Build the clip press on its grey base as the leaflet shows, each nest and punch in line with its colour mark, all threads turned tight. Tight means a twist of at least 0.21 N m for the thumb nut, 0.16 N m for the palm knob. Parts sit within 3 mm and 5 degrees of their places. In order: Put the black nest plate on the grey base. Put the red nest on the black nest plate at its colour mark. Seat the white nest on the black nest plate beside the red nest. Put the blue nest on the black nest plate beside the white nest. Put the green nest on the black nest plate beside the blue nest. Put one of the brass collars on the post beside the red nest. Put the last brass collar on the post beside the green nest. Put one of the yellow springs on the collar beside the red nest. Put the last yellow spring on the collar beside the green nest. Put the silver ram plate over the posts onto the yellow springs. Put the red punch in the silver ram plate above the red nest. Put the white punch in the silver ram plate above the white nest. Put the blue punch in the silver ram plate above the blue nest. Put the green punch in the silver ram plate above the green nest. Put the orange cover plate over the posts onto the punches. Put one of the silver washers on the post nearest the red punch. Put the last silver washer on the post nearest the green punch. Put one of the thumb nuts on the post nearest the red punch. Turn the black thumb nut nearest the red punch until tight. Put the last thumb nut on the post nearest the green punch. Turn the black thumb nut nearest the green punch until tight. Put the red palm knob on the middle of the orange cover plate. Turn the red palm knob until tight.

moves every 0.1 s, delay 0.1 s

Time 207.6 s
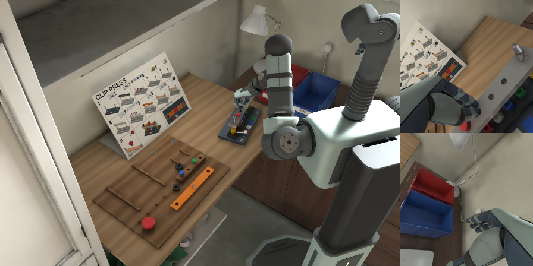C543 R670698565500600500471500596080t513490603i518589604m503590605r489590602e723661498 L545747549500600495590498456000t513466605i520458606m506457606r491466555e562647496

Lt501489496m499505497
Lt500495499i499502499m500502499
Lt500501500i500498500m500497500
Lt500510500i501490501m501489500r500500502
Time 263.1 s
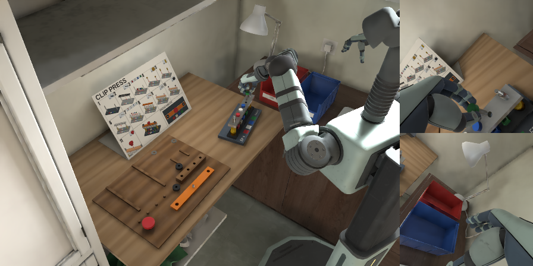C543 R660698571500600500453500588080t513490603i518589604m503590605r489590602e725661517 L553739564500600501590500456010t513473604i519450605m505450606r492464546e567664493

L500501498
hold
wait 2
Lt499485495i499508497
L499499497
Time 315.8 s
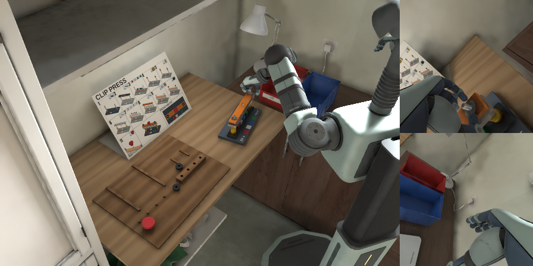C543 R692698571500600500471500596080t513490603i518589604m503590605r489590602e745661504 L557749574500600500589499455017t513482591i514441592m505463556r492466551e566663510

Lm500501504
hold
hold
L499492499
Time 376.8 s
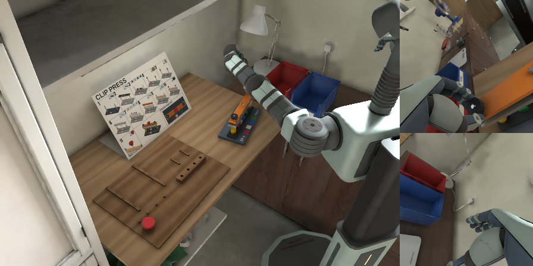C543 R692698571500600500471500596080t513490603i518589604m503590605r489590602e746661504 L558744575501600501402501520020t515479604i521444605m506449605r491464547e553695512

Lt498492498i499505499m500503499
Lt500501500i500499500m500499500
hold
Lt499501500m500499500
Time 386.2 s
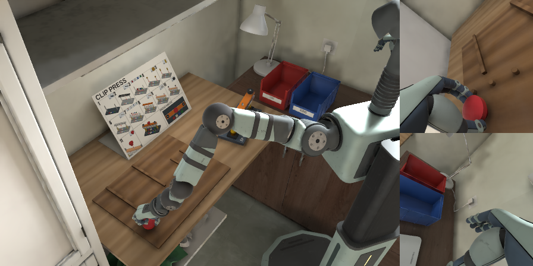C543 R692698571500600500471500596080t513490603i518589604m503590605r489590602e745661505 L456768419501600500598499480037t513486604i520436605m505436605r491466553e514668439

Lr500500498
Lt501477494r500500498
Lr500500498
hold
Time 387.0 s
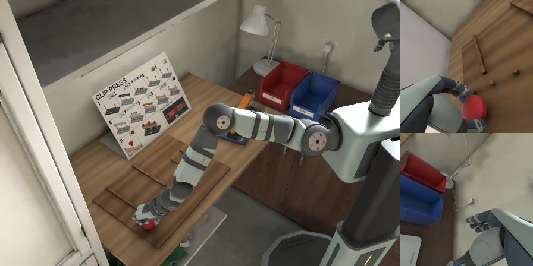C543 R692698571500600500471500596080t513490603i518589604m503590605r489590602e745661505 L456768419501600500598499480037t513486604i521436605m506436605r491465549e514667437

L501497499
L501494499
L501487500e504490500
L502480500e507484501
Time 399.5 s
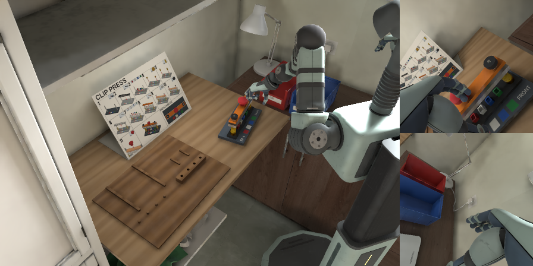C543 R693698571500600500471500596080t513490603i518589604m503590605r489590602e745661504 L561740549500600500589499455051t512494604i520428605m507433604r491466556e584638494

L482502479m498496501
L479501485m498496501
L477501493i499495500m500497500
L478501501i499492500m501498500
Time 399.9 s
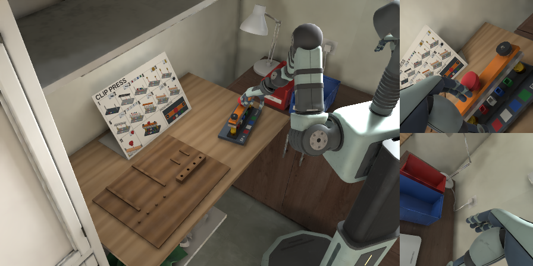C543 R692698571500600500471500596080t513490603i518589604m503590605r489590602e745661504 L555740541501600499590499456049t512494604i520434605m504430605r491466556e580635491

L481501510i500490500
L487500518i502490499
L495500523i502492499
L502499523
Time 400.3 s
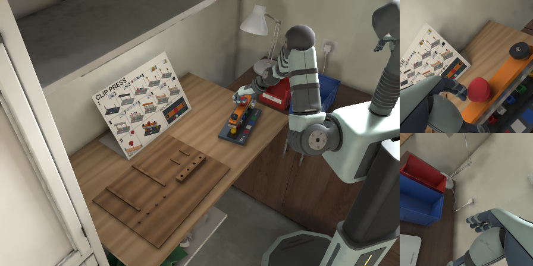C543 R692698571500600500471500596080t513490603i518589604m503590605r489590602e745661505 L548740547501600499590499456055t512494604i519423605m506428605r491466556e576638493

L504499514i502500500
Li501502501
Li500504501
L500500499i500504501
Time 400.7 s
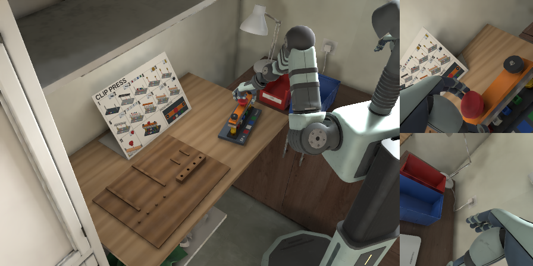C543 R692698571500600500471500596080t513490603i518589604m503590605r489590602e745661504 L549740551501600499590499456056t512494604i520424605m505426605r491466556e577639495

L501500501i500504500m500503500
L508500507501500500500i500504500m500504500
L515499513i499504500
L520500511
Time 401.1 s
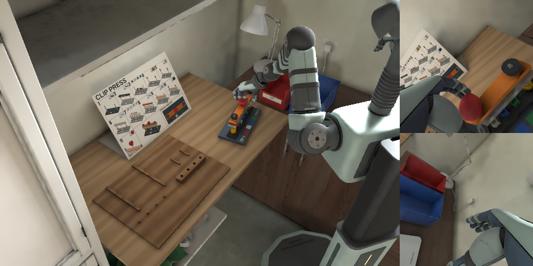C543 R692698571500600500471500596080t513490603i518589604m503590605r489590602e745661504 L550740553501600500590499456056t512494604i520427605m505424606r491466556e578640495

L522500505i500501500m501508499
L521500495i500499500m500509499
L516499487m500509499
L509499480m499506499
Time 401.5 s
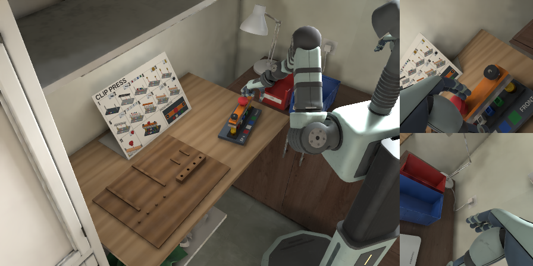C543 R693698571500600500471500596080t513490603i518589604m503590605r489590602e745661504 L559740555501600500590499456053t512494604i520429605m506428605r491466556e583641497

L502500476
L495501474
L489501475m498498501
L483501479m498497501
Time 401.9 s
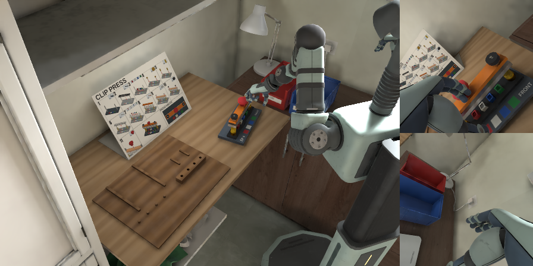C543 R692698571500600500471500596080t513490603i518589604m503590605r489590602e745661504 L560740545501600500590500456050t512494604i520429605m506433604r491466556e583637492

L479501485m499496501
L477500494i500496500m500496500
L478500501i500493500
L482500511i501491500
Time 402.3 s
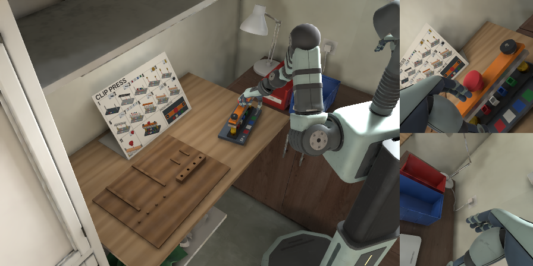C543 R692698570500600500471500596080t513490603i518589604m503590605r489590602e745661505 L552740541501600500590499456050t512494604i518434605m505429605r491466556e577636491

L487500518i502490499
L495500523
L502499524
L504499515i503501500
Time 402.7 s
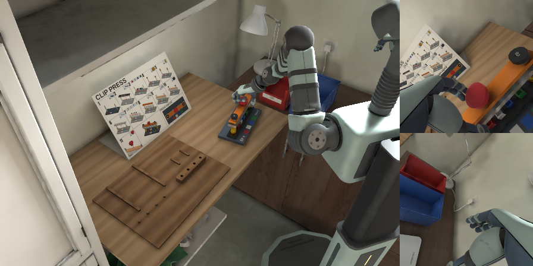C543 R692698571500600500471500596080t513490603i518589604m503590605r489590602e745661505 L548740548501600500590499457056t512494604i519423604m505428605r491466556e576638493

L503499505i502502501
Li500503501m501502500
Li499504500
L501499500i498504500m501504500
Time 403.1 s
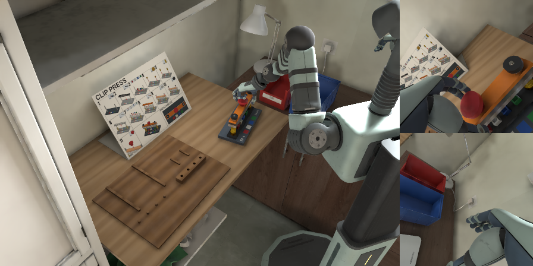C543 R692698571500600500471500596080t513490603i518589604m503590605r489590602e745661504 L549740551501600500590499456056t512494604i521424605m505425605r491466556e577639495

L506499506i498504500m501505500
L513499512i499504500
L518500511m501506500
L520500507m501508500
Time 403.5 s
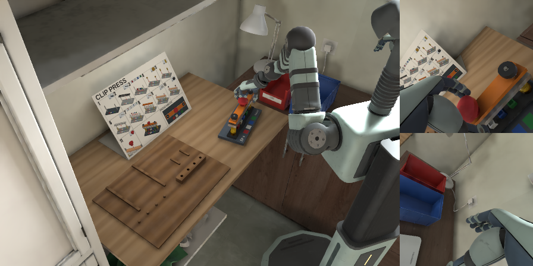C543 R692698571500600500471500596080t513490603i518589604m503590605r489590602e745661504 L552740555501600500590499456055t512494604i520428605m505423605r491466556e578640496

L520500499i500499500m500510499
L517499494
L512499496m499507499
L505500503m499503500
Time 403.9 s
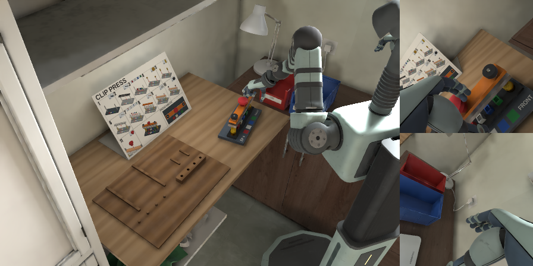C543 R693698571500600500471500596080t513490603i518589604m503590605r489590602e745661504 L560740555501600500590499456051t512494604i520428605m506432605r491466556e583641497

L489500508m499497500
L473500506t500498500i500501500
L465500493
L468500481501498500500
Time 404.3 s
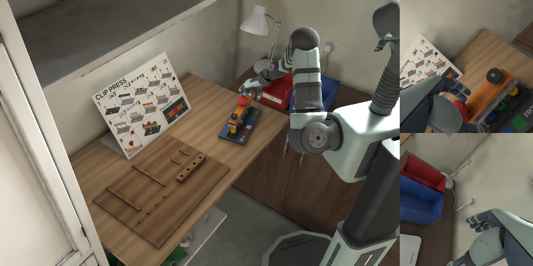C543 R692698571500600500471500596080t513490603i518589604m503590605r489590602e745661504 L552740557501600500590499456051t512493604i520429605m505429605r491466556e579642497

L479499481501487500500
L493499491500475500500
L500499498499469500500
L501500500500470500500
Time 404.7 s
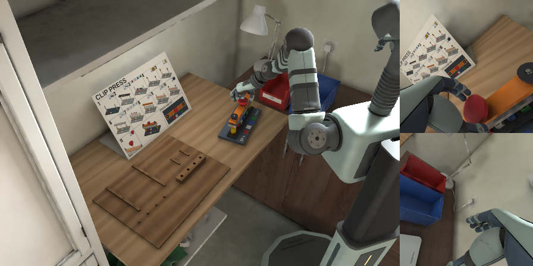C543 R692697570500600500471500596080t513490603i518589604m503590605r489590602e745661504 L547740552501600500598499479050t512492604i520429605m505429605r491466556e578642498

L500500499500481500500
L499500498
L499499498500499500500
hold
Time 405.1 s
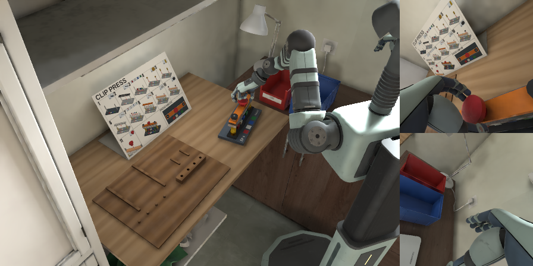C543 R692698571500600500471500596080t513490603i518589604m503590605r489590602e745661504 L547740552501600500600499502050t512492604i520429605m505429605r491466556e580646501

hold
hold
L499500499
hold
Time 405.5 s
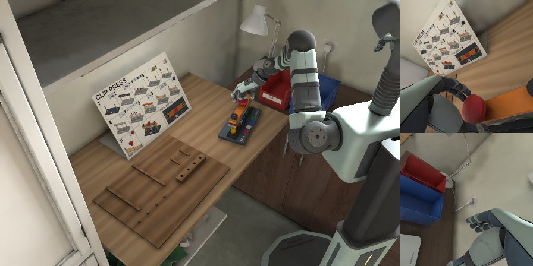C543 R692698571500600500471500596080t513490603i518589604m503590605r489590602e745661504 L547740552501600500600499502050t512492604i520429605m505429605r491466556e580646502

L498500498
hold
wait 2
L499499499
L498499499t500497500i500503500m500501500
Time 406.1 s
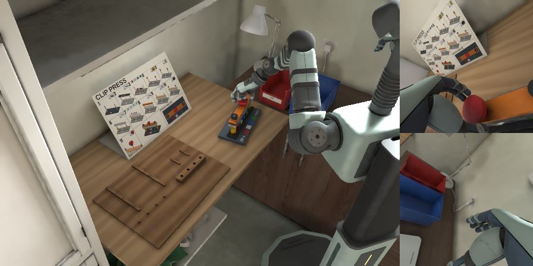C543 R692698571500600500471500596080t513490603i518589604m503590605r489590602e745661504 L547740552501600500600499502050t512492604i520429605m505429605r491466556e580646502

Lt500494500i500506500m500504500
hold
Lt500495500i500505500m500505500
Lt500501500i500504500m500504500
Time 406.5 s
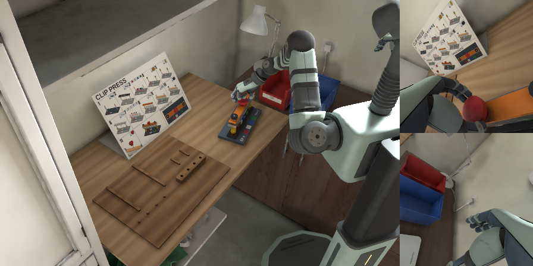C543 R692698571500600500471500596080t513490603i518589604m503590605r489590602e745661504 L547740552501600500600499501042t512488604i520435605m505433605r491466556e580646502

Lt500501500i500504500m500504500
Li500499500m500504500
Lt500499500i500499500m500499500
Lt501487499i500505500m500503500r500500499
Lt502475495i499511498m500509497r500500497
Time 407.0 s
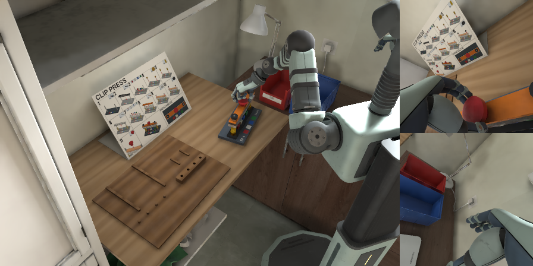C543 R692698571500600500471500596080t513490603i518589604m503590605r489590602e745661504 L546740552501600500600499502042t512490604i520435605m505436605r491466556e580646502

L500500498500502500500t503468491i499516496m500515495
L499500499500515500500
L499499499500530500500t502469491i498517496m500516495r500500498
L499499499501537500500r500500498
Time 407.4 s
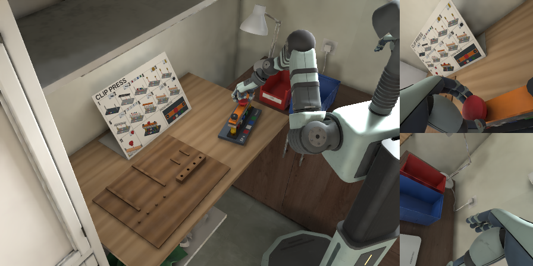C543 R692698571500600500471500596080t513490603i518589604m503590605r489590602e745661504 L547740552501600500600499494037t513486604i520437605m505437605r492466553e580645501

L499499499501538500500r500500498
L499499499500538500500
L499499499500538500500r500500498
L499499499501538500500
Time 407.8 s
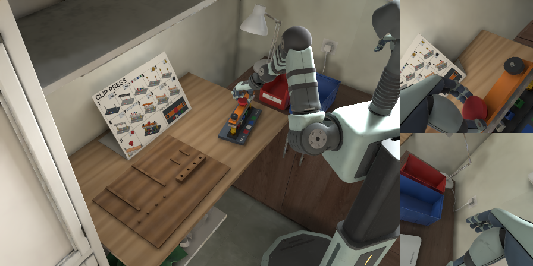C543 R692698571500600500471500596080t513490603i518589604m503590605r489590602e745661504 L547740553501600500582499443037t513487605i520437605m505437605r492466551e573639493

L499499499501538500500
L499499499500538500500r500499498
L499499500500538500500
L499499500501539500500
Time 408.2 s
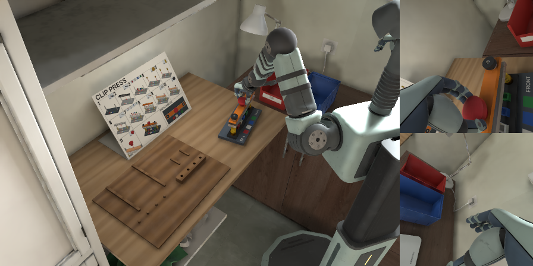C543 R692698571500600500471500596080t513490603i518589604m503590605r489590602e745661504 L547740553501600500533499406037t513487605i519437605m505437605r491466548e555637484

L499499500501539500500
L499499500501539501500t501468490r500499499
L499499500500538501500
L500499500500539500500
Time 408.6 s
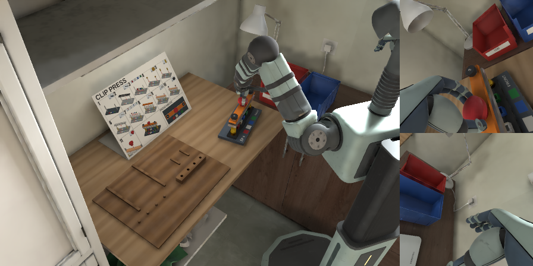C543 R692698571500600500471500596080t513490603i518589604m503590605r489590602e745661504 L547740553501600500478500402037t514487605i520438605m505437605r491465547e544642481

L500499500500539500500
L500499500501539500500
L500499500501539500500
L501499500500538500500
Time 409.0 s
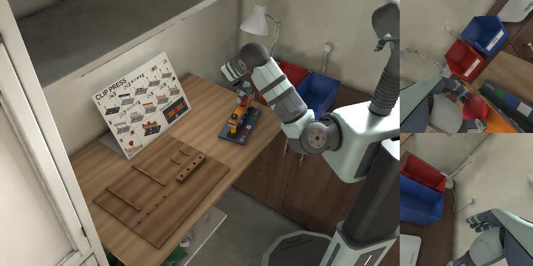C543 R692698571500600500471500596080t513490603i518589604m503590605r489590602e745661504 L547740553501600501430501429037t514487605i520438605m506437605r491464547e540649485

L501499500500538500500
L501499500500539500500
L501499500500539500500
L502499500500539500500
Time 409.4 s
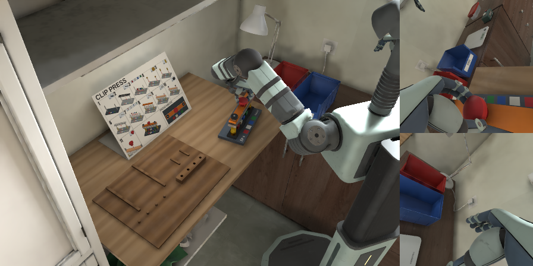C543 R692698571500600500471500596080t513490603i518589604m503590605r489590602e745661504 L547740552501600501405501469037t514487605i520437605m506437605r491464547e538656490

L502499500500539500500
L502499499500539500500
L502499499500539500500
L502499499500538500500e511525518
